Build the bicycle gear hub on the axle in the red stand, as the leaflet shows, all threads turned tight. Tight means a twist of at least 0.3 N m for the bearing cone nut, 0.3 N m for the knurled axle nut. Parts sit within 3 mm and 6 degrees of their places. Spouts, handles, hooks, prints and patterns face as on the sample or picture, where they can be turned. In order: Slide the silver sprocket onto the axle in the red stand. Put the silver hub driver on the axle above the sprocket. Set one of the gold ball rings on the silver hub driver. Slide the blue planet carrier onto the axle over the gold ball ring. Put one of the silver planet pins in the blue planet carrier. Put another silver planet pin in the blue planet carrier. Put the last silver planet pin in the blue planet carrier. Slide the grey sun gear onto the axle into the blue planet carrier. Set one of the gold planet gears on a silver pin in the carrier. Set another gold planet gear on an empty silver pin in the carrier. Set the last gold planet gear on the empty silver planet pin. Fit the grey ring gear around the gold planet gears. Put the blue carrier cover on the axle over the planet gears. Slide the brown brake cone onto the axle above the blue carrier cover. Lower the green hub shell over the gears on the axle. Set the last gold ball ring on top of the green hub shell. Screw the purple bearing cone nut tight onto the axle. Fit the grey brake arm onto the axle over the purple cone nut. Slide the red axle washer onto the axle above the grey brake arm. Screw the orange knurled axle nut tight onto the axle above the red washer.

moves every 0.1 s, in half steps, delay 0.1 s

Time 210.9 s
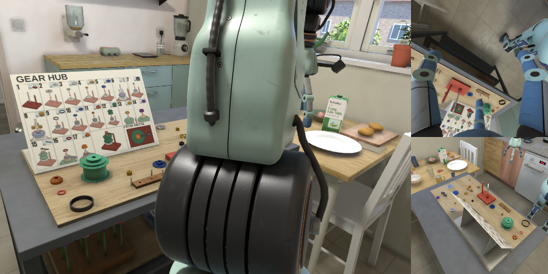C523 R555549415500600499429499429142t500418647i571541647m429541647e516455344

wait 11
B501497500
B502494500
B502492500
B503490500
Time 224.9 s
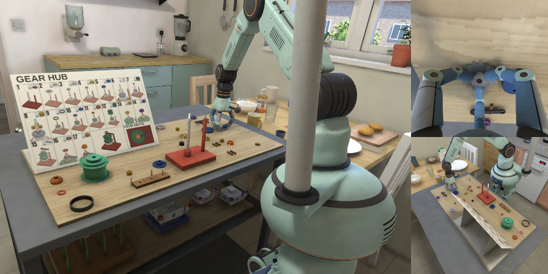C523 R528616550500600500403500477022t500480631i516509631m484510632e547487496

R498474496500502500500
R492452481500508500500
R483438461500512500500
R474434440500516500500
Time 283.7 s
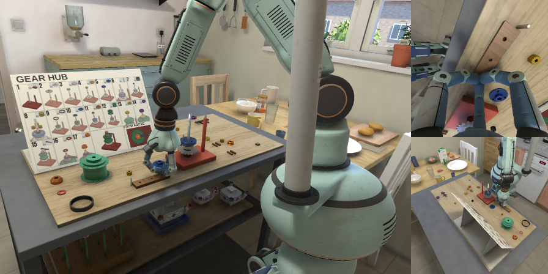C523 R479612437500600500437500578000t500492631i508504632m494503632e518471440

hold
R500488500
R502472501
R512452504
R524436509
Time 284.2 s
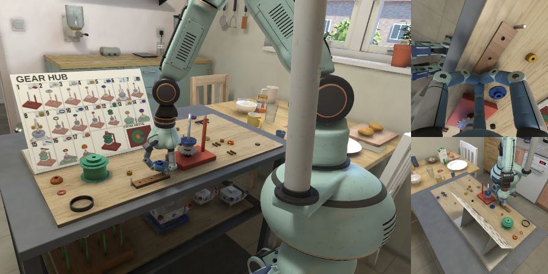C523 R479609437499600500437500578000t500492631i508504632m494503632e520469439

R537424517498502499500
R551416526
R554416531501502498500
R551414536501502498500
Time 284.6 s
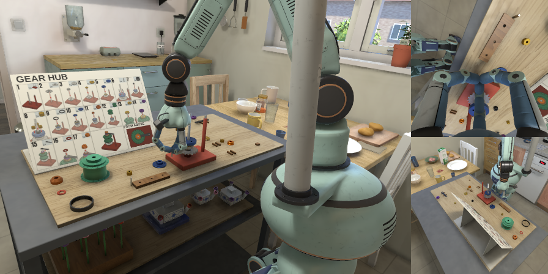C523 R487593441499600499438500578000t500492631i508504632m494503632e537458440

R543414545
R536418557501502498500
R524432566
R515450567
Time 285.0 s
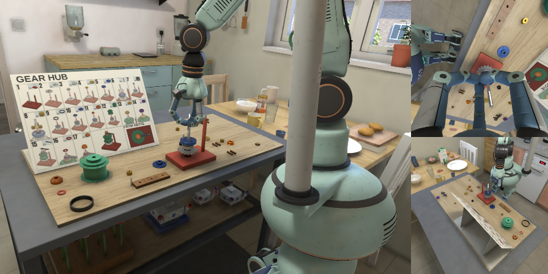C523 R496574451499600500439500579000t500492631i508504632m494503632e558450439

R507468555500502497500
R504484537
R502494517
R501500506
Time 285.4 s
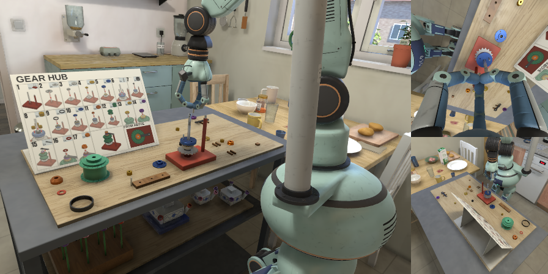C523 R498567462500600499440501580000t500492631i508504632m494503632e562449438

hold
hold
R498510499502500501500
R498524499
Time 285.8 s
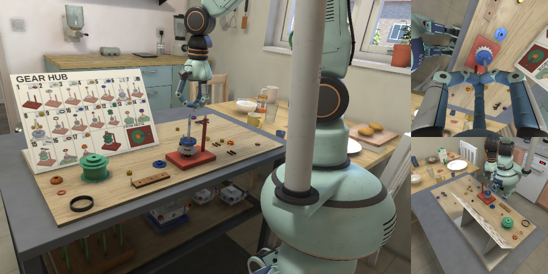C523 R498567463500600500440500580000t500492631i508504632m494503632e562449439

R500546500
R499566502
R499576502
R500574500
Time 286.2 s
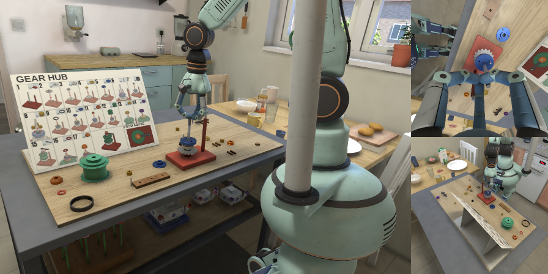C523 R498578463500600500440500580000t500492631i508504632m494503632e556451441

R500554500
R500534500
R500516500
hold
